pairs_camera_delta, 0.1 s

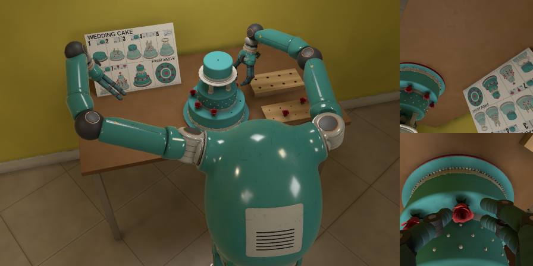R 184 -244 1845, -22 80 56, 68 54 -50, 33, tips 0 -25 146, 12 24 147, -12 24 147. L -374 -184 1583, 22 40 89, -79 -46 40, 126, tips 0 102 126, 12 -101 129, -12 -102 128. Base. Camera 2104, 0 -65 -76

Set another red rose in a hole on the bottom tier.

R: position x=+47 y=-7 z=-8 rotation rx=+0.5 ry=+4.6 rz=+5.6 grip=+2 thumb thumb_x=+0 thumb_y=-1 thumb_z=+0 index index_x=+0 index_y=+1 index_z=+0 middle middle_x=+0 middle_y=+0 middle_z=+0 | L: position x=+1 y=+0 z=+0 rotation rx=+0.0 ry=-0.1 rz=+0.0 thumb thumb_x=+0 thumb_y=+0 thumb_z=-1 index index_x=+0 index_y=-1 index_z=+0 middle middle_x=+0 middle_y=+0 middle_z=+0 | base forward=+0 left=+0 turn_left=+0.0
